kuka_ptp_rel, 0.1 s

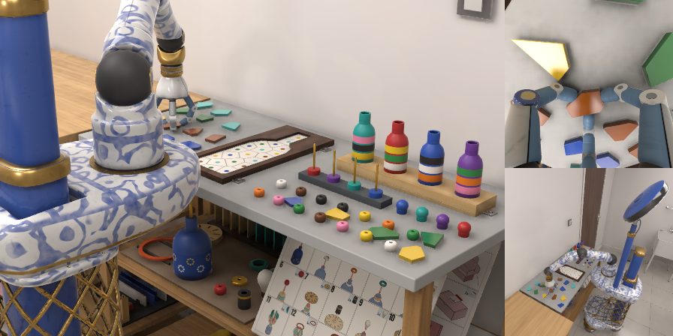R joints -47 63 -6 64 8 53 108, 491 410 0, -1 0 -100, 36 -93 -1, 37, tips 0 -27 133, 23 14 133, -23 13 133. Torso joints 518. Base. Camera -812 -1275 708, 64 67 -36, 72 -69 0

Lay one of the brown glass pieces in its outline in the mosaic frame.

PTP_REL {A1 0.00, A2 -0.05, A3 0.00, A4 0.08, A5 0.00, A6 -0.04, A7 -0.01}
GRIP(22.1)
SET_thumb({thumb_x 0.0, thumb_y 1.5, thumb_z -0.7})
SET_index({index_x -2.3, index_y -1.5, index_z -0.8})
SET_middle({middle_x 2.7, middle_y -1.4, middle_z -0.8})
